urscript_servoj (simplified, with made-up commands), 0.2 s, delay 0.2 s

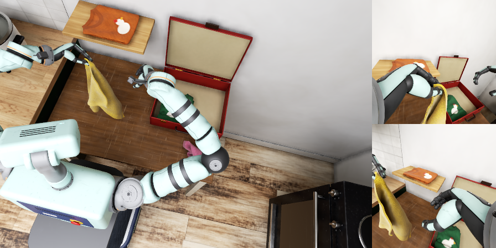R joints 120 83 -65 110 134 -82 95, 451 -128 1259, -7 54 -84, 100 6 -4, 39, tips 12 14 104, 18 65 105, 3 65 105. L joints 100 75 -44 116 110 -66 116, 462 55 1277, 0 -84 -54, -100 1 0, 0, tips 13 -32 105, 19 -45 106, 3 -42 105. Torso joints 210. Base. Camera -6 -322 2036, 40 -2 -92, 23 -97 12
right: servoj([2.0928, 1.4526, -1.1262, 1.9253, 2.3332, -1.4342, 1.6605])
right: rq_move(132)
right: set_thumb([0.012, 0.014, 0.104])
right: set_index([0.018, 0.065, 0.105])
right: set_middle([0.003, 0.065, 0.105])
left: servoj([1.7480, 1.3016, -0.7646, 2.0333, 1.9279, -1.1435, 2.0255])
left: rq_move(255)
left: set_thumb([0.013, -0.032, 0.105])
left: set_index([0.019, -0.045, 0.106])
left: set_middle([0.003, -0.042, 0.105])
set_torso([0.210])
set_base([0.000, 0.000, 0.0000])

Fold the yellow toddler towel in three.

right: servoj([1.8603, 1.6292, -1.0913, 2.1065, 2.1588, -1.0597, 1.5878])
right: rq_move(131)
right: set_thumb([0.013, 0.014, 0.104])
left: servoj([1.7842, 1.3026, -0.7660, 1.9691, 2.0086, -1.2113, 1.9618])
left: set_thumb([0.017, -0.067, 0.087])
left: set_index([0.015, -0.021, 0.094])
left: set_middle([0.004, -0.032, 0.099])
